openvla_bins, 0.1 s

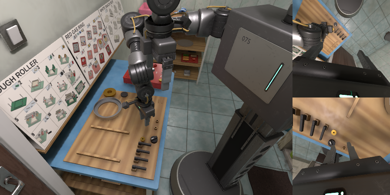R -8 112 832, 0 73 69, -49 -60 63, 36. L 31 -70 500, 0 73 69, 33 65 -69, 110. Base. Camera 779, 0 -73 -69

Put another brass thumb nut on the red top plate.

126 137 127 129 120 121 84 128 128 128 128 128 128 255 128 128 128
